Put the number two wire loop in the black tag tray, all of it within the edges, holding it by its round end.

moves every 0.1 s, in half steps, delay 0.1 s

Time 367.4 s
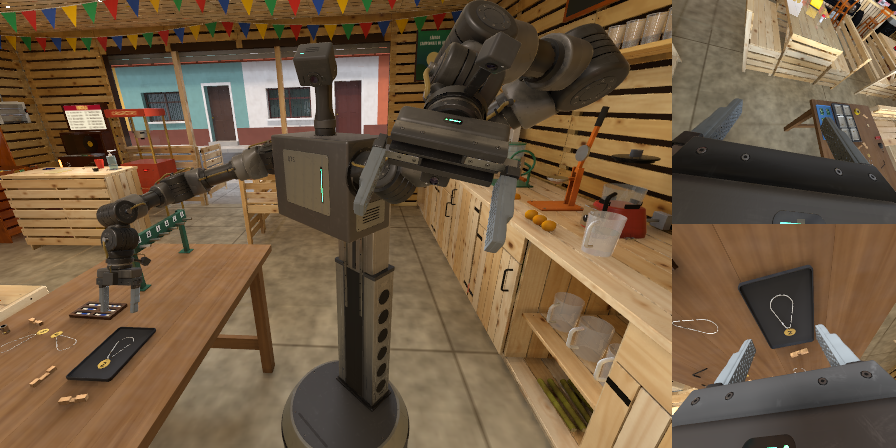C521 R332640433497593463600501493085e353565515 L520525309463557427407480531110e601488385

hold
hold
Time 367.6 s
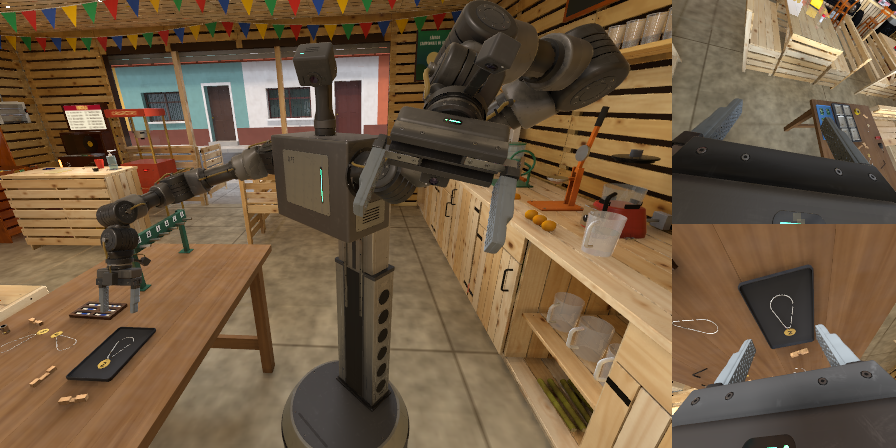C521 R332640433497593463600501493085e353565515 L520525308463557427407480531110e601488385

hold
hold
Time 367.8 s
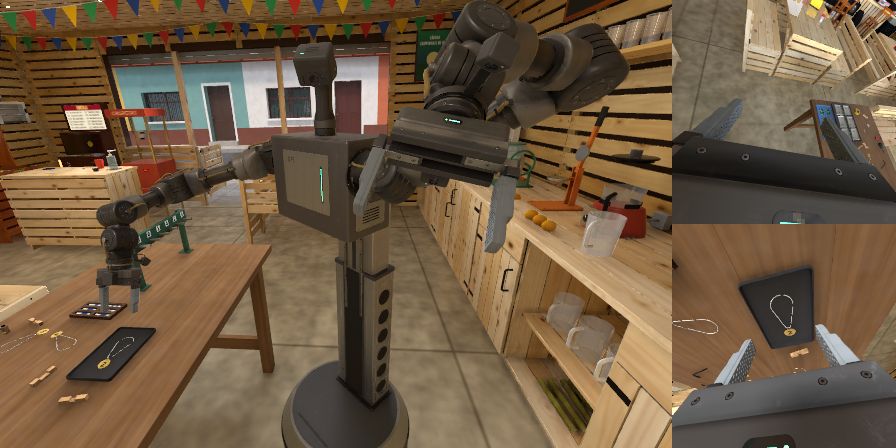C521 R332640433497593463600501493085e353565515 L520525308463557427407480531110e601488385

hold
hold
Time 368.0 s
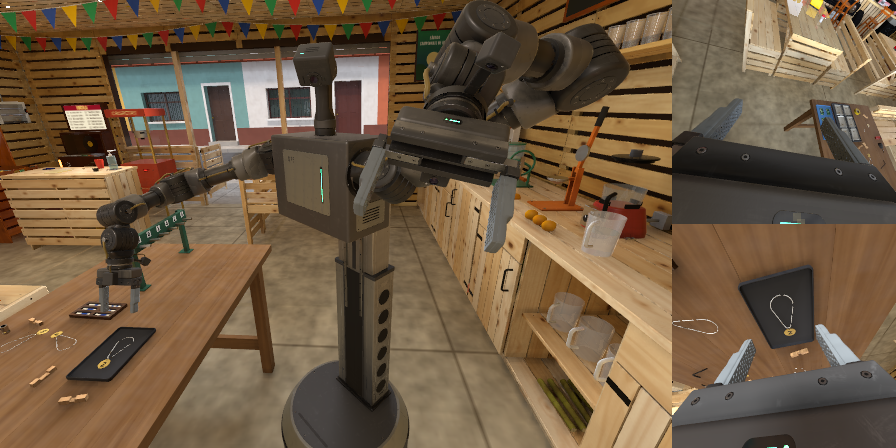C521 R332640433497593463600501493085e353565515 L520525308463557427407480531110e601488385

hold
hold
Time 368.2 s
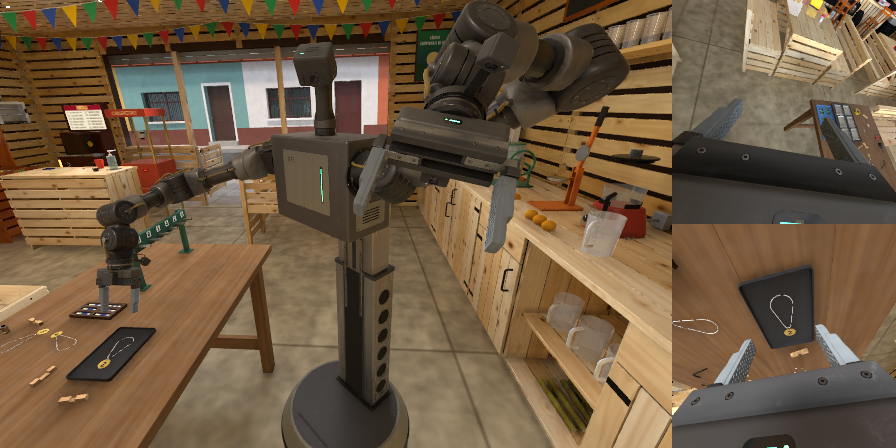C521 R332640433497593463600501493085e353565515 L520525308463557427407480531110e601488385

done
